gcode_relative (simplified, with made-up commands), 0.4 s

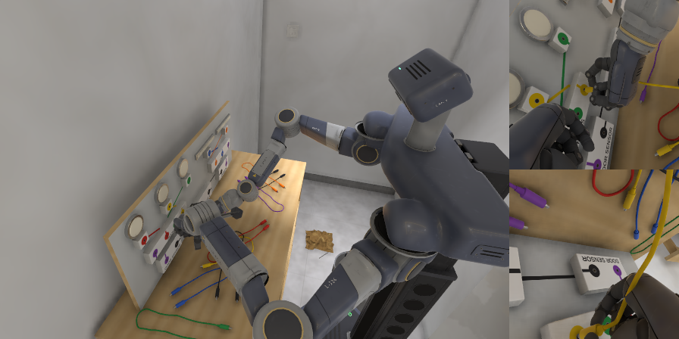R 668 4 165, 100 5 2, -2 71 -70, 1, tips 19 34 107, 18 56 109, 6 45 63, -10 43 56, -22 41 51. L 582 134 205, 11 8 -99, -61 79 0, 11, tips 17 -28 106, 18 -65 108, 7 -43 74, -10 -40 66, -21 -40 59. Base. Camera 302 626 878, 16 -79 -59, -98 -21 2

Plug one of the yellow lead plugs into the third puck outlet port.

T1 G91 G1 X12.8 Y-3.1 Z0.7 A0.0 B0.0 C0.0 S0.0
T2 G91 G1 X-0.4 Y-0.2 Z0.2 A0.0 B0.0 C0.0 S10.9
M100 (base) -0.3 -0.1 0.0
